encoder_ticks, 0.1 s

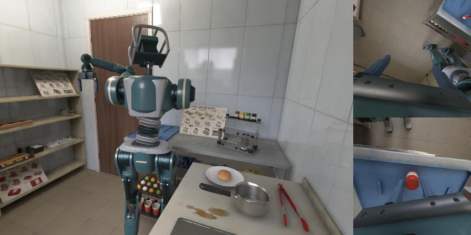R joints 71 -12 -99 63 76 -77 -109, 414 135 57, 0 0 -100, -11 99 1, 41. L joints 110 0 58 122 55 104 48, 154 472 425, 0 0 -100, 0 -100 0, 110. Torso joints 479. Base. Camera -991 -294 519, 97 12 -22, 13 -99 3
2857,1916,925,2765,2907,1168,810,41,3303,2051,2709,3436,2675,3227,2590,110,479,0,0,2048

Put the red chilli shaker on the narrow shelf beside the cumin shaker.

2857,1916,925,2765,2907,1167,815,1,3303,2051,2709,3436,2675,3227,2590,110,479,0,0,2048
